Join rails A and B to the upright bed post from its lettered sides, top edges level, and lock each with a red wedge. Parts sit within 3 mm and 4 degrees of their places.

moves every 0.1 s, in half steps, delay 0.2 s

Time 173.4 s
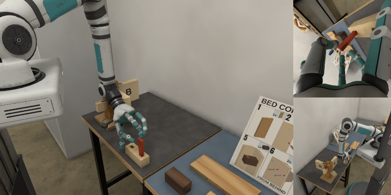C526 R488631421551558436578501563038t500475647i611464631m516522647r484522646l388463630e451494451

Rt500506500m497496500r503496500
R499500496t500506500m497496500r503496500
Rt500506500m497495500r503496500
Rt500506500m496495500r503496500
Rt500506500m496495500r503496500
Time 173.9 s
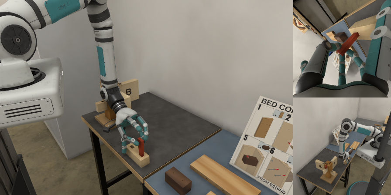C526 R490633418552558437577501563021t500485647i611464631m512516647r488516647l388463630e454496450

Rt500503500r503496500
Rt500507496m496494496r503495497
Rt500519487i499500500m491486489r509487490l504501504
Rt500528478i496501503m485479482r514480483l506502505
R500496498t500530475i494502505m485477480r515478481l506502505
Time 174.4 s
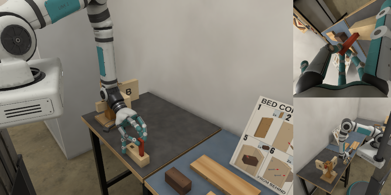C526 R490633418552558437577501563013t500488648i611464631m509513648r491513648l388463630e454496450

R500486498i495502504m486477482r513478483l506502505
R498470498t500528478i497501502m487476482l506502505
R496454499i498501501r512477483l506502505
R493442505500496500500l506502504
R478442524500486498500
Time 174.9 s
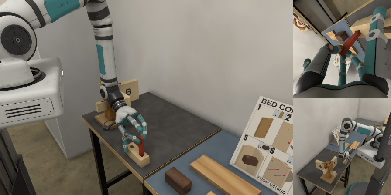C526 R490629418552558437577501563009t500491646i599468640m507512646r493513646l396466637e453490448

R463450545500476498500
R452462557500468500500i504499497m488475482r511477483l504502503
R450472559500466500500l505502503
R451476557500466498500
R451476557500464498500m489475482r511476483l502500501
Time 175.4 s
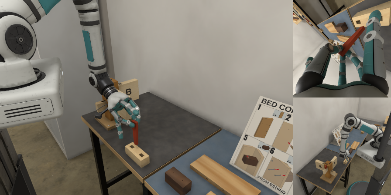C526 R483617428562558447565500576009t500491646i595469643m507512646r493512646l402468641e440479448

R451474555498464500500l502500501
R451472555500464500500
R451472553500466498500
R454472551500466498500
R454472549500464500500
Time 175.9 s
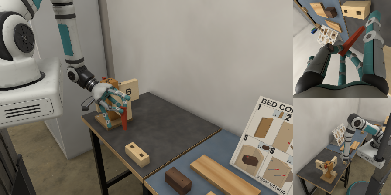C526 R470610445577557471536500593009t500491646i595469643m507512646r493512646l407469644e421473448

R454472549500464498500m490475481r510476482
R454474549500464498500
R456476550500464498500
R456476550500466498500t500529477m490475482r509476483
R456478550500466498500
